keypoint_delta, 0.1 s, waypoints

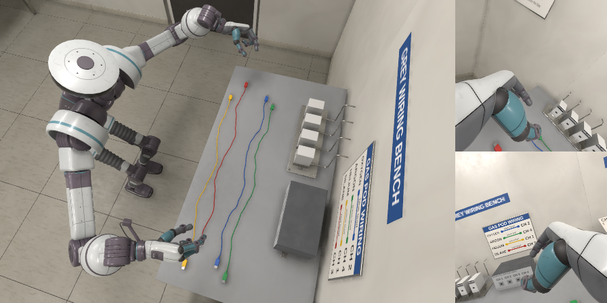R -133 1016 186, 68 51 53, 73 -36 -58, 31, tips 22 20 153, 23 88 155, 8 54 93. L 86 1062 1064, 45 50 -74, -82 -10 -56, 32, tips 21 -19 153, 22 -88 155, 9 -55 93. Base. Camera 1321, -2 90 44, 100 2 0

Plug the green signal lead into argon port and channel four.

R510505498499512487490517497t500507500i500497500m500500500 L507505486499518511488513500t500493500i500503500m500500500 B500500500
